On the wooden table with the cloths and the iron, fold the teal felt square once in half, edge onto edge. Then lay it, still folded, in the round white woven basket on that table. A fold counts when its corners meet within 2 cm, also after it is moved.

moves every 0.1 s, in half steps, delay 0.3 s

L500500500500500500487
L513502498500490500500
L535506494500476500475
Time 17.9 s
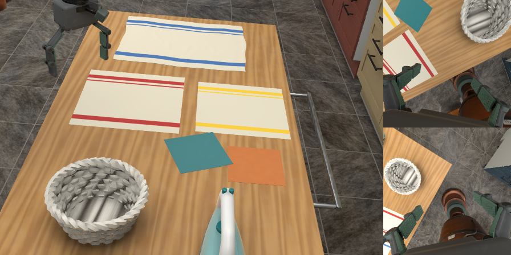C536 R388643449500600500426500433138e307593421 L441668538500600500426500433138e433620623

L567514491500464500500
L599522487500456500476
L623530483500452500500
L636536481500450500480
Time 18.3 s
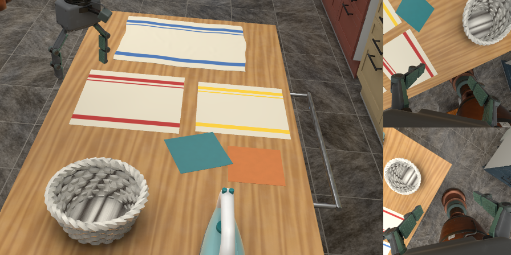C536 R388643449500600500426500433138e307593421 L444668538500600500430500429118e433620623

L642540479500448497500
L644544480500448497476
L642548481500448497500
L642550481500450497479
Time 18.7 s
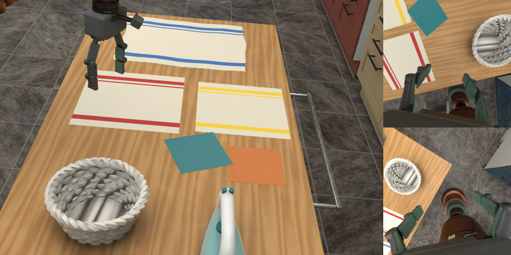C536 R389643449500600500426500433138e307593421 L464673535499600500452499412087e439627616

L639556481500450497500
L638560479500450497478
L634568480500450497500
L632574481500450497480
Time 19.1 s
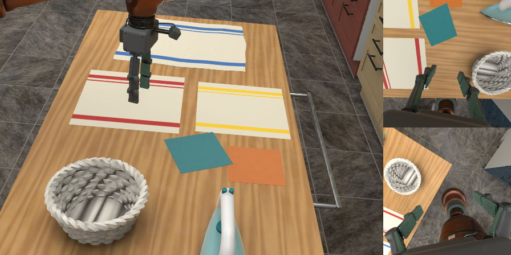C536 R389643449500600500426500433138e307593421 L485681533499600500477500403058e445635606

L626584483499450496500
L620590482501450494500
L610600485501448494500
L600606485502448496500
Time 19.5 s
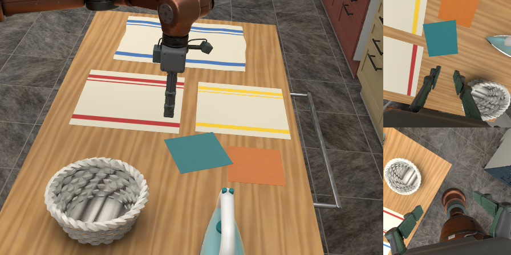C536 R389643449500600500426500433138e307593421 L505691530498600500502500400033e449641594

L582604488500458497500
L563592492
L541568495
hold
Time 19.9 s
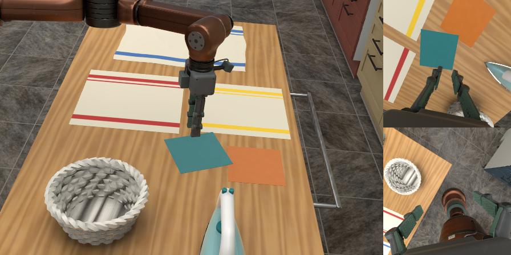C536 R389643449500600500426500433138e307593421 L519704528498600500525500403031e451646583

L510516497499498496500
hold
hold
hold
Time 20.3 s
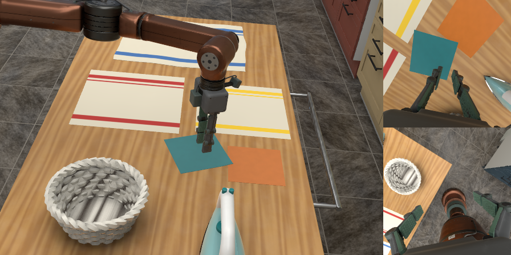C536 R389643449500600500426500433138e307593421 L526715527499600500533500406031e452650572

hold
hold
hold
L497496500
hold
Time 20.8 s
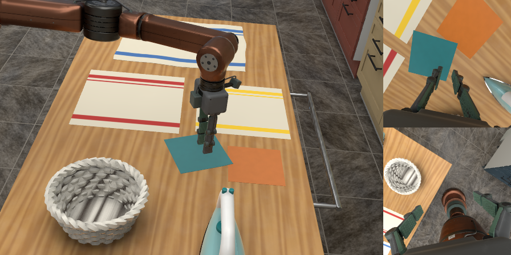C536 R388643449500600500426500433138e307593421 L526715527500600500534500406031e452651573

hold
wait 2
L504518502
L508536504
L509558506500502500500
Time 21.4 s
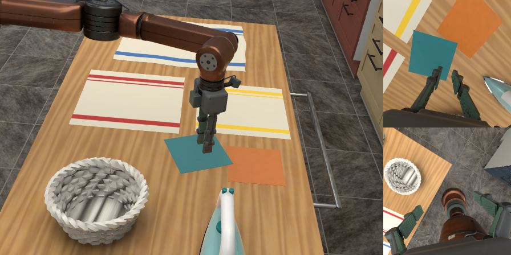C536 R389643449500600500426500433138e307593421 L526715527500600500534500406031e452650573

L509566506
L508568504
L505562504
R497498500 L503552500
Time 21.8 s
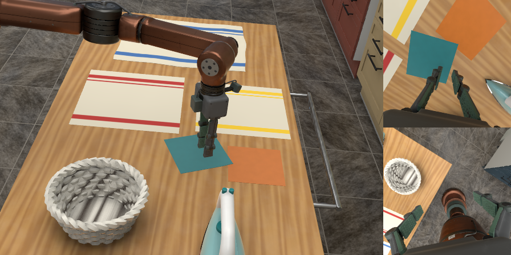C536 R389643449500600500426500433138e307593421 L527721528500600500533500406031e452653571

L500540500
hold
L498512501
hold
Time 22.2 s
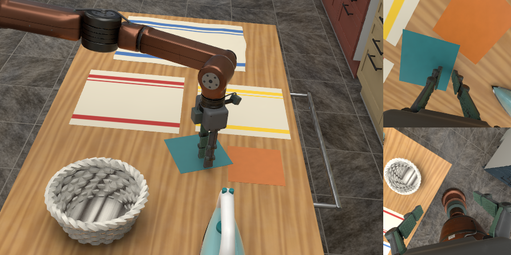C536 R388643449500600500426500433138e307593421 L528730528500600500533500406031e451657569

hold
hold
L500500503500500500494
L497502507500500500488
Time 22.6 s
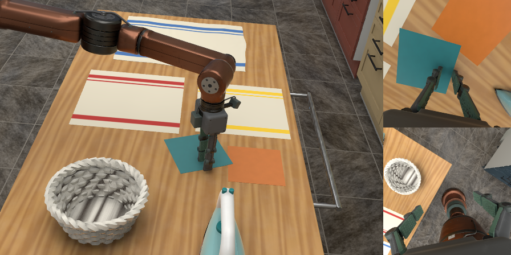C536 R388643449500600500426500433138e307593421 L528732528500600500533500406031e451658569

L497502510
L497500510500500500490
L497500510500500500492
L496500508500500500492
L494498509
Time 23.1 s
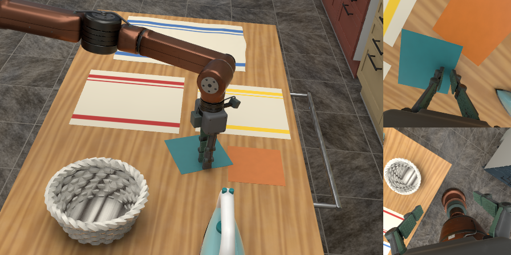C536 R388643449500600500426500433138e307593421 L528732529500600500533500406017e451658570

L495498511
L496496508500500500504
L497494507
L497476507
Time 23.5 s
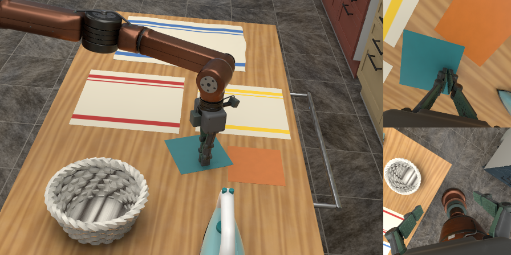C536 R388643449500600500426500433138e307593421 L527732530500600500533500406004e451658572

L495458514
L490444527
L485442541
L479452557
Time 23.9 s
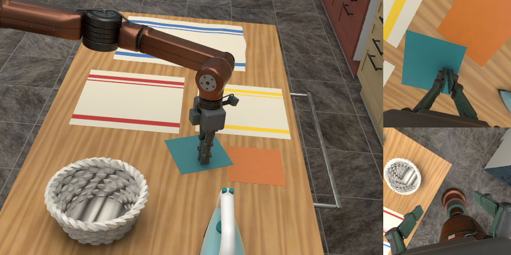C536 R388643449500600500426500433138e307593421 L527731532500600500533500406006e451657575

L476464566
L474480573
L473494576
L473510576
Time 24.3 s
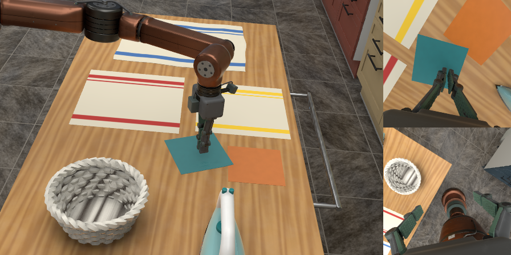C536 R388643449500600500426500433138e307593421 L525723537500600500533500406006e451654586

L474524573
L477536561
L481540548501500502513
L488532531
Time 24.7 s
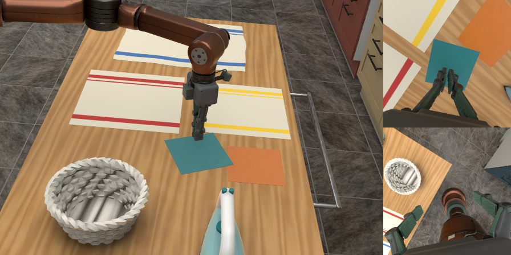C536 R388643449500600500426500433138e307593421 L521722549501600500533500406006e448652599

hold
L497508507500500500500
L498500504500500500505
L495490511
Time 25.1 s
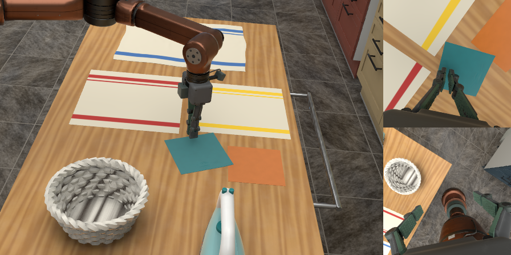C536 R388643449500600500426500433138e307593421 L518727556500600500533500406016e446653604

L492482520500500500505
L488476531
L485474538500500500509
L486476539
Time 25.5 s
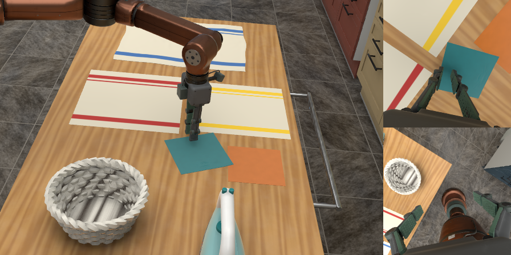C536 R388643449500600500426500433138e307593421 L518728557500600500533500406025e446653605

L487478534500500500516
L494482516
L499486496500500500519
L509490471
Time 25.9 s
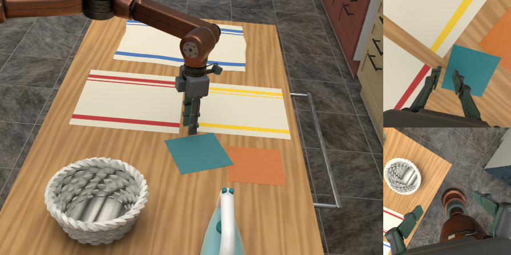C536 R388643449500600500426500433138e307593421 L516724562500600500533500406038e444649611

L514498451500500500513
L521506433
L525512425
L518510440
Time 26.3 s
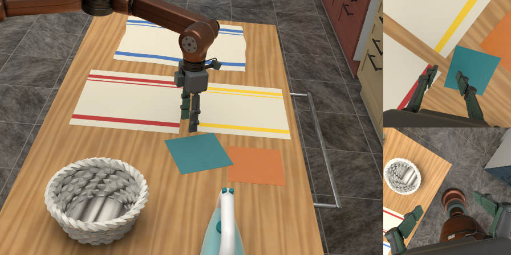C536 R388643449500600500426500433138e307593421 L516722562500600500533500406061e444649609

L512506462
hold
hold
L500500500
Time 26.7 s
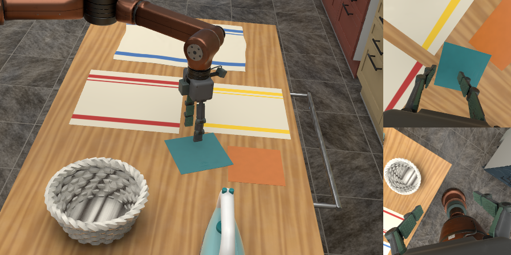C536 R388643449500600500426500433138e307593421 L520724552500600500533500406066e448653600

hold
hold
hold
hold
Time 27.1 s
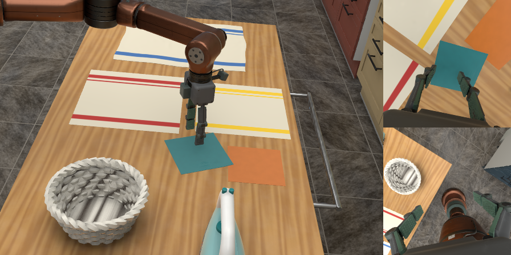C536 R388643449500600500426500433138e307593421 L520724551500600500533500406066e448653599

L498500501
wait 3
L506498481500500500471
L514500458500500500465
L522502432
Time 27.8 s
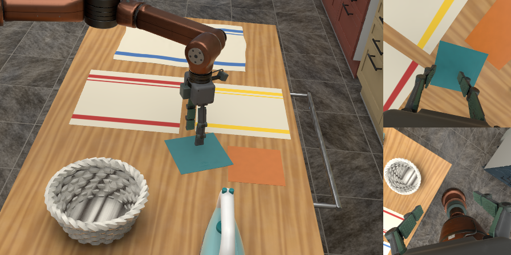C536 R388643449500600500426500433138e307593421 L520724551500600500533500406066e448653599

L527504414
L529510407
L528516409
L524528424
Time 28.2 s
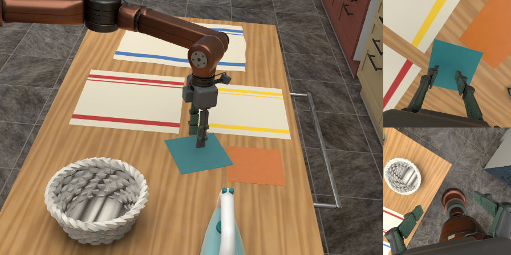C536 R388643449500600500426500433138e307593421 L523724544500600500533500406042e450654591

L520536442
L511540465
L507536483
L503526493
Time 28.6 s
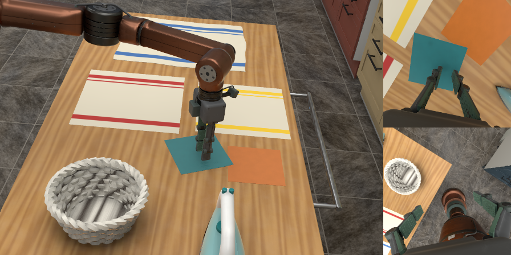C536 R388643449500600500426500433138e307593421 L526727532500600500533500406031e451656577

hold
hold
hold
hold
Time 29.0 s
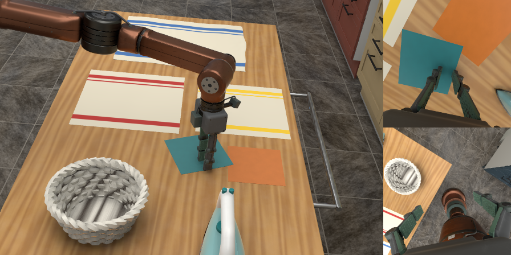C536 R388643449500600500426500433138e307593421 L528732529500600500533500406031e451658569

L500506503500500500490
L497504507500500500490
L496504508500500500490
L495502511500500500490
L495502511
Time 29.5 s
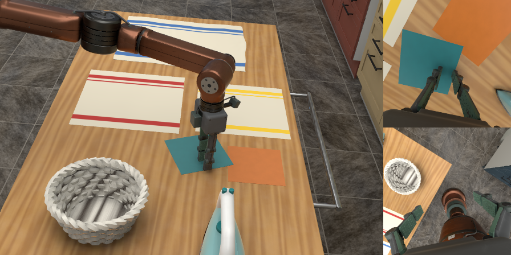C536 R388643449500600500426500433138e307593421 L528732529500600500533500406024e451658569

L495502511498500501492
L495502511
L497500510500500500497
L496498508
